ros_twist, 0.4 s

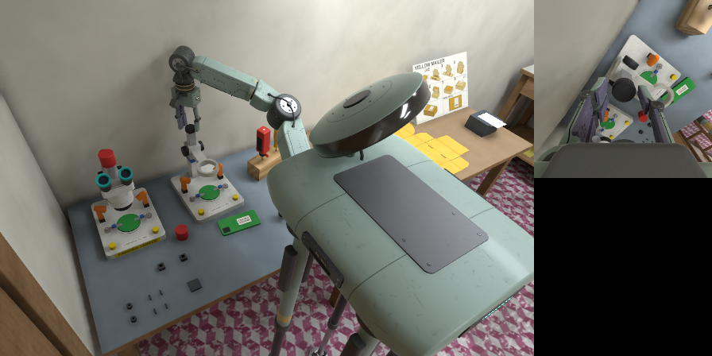R 770 159 270, -1 0 -100, -79 -61 1, 47. Base. Camera -263 492 1036, 60 -40 -69, -50 -86 6

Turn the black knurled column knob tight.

twist: {linear: {x: 0.000, y: 0.000, z: 0.000}, angular: {x: 0.03, y: 0.01, z: 2.05}}
gripper: {position: 0.047}
cmd_vel: {linear: {x: 0.000, y: 0.000}, angular: {z: 0.000}}
